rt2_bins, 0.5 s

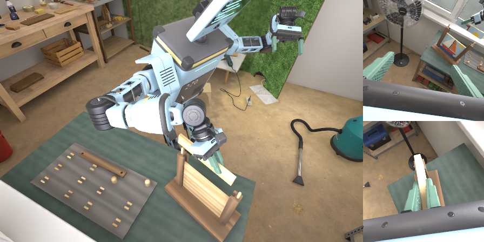R 544 -387 369, 60 2 -80, 4 -100 1, 11. L 420 243 526, 54 -69 -48, -77 -64 5, 110. Base. Camera 688 -727 930, -49 51 -71, 70 71 3

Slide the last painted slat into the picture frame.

0 140 135 113 128 128 128 255 128 128 128 128 128 128 0 128 128 128
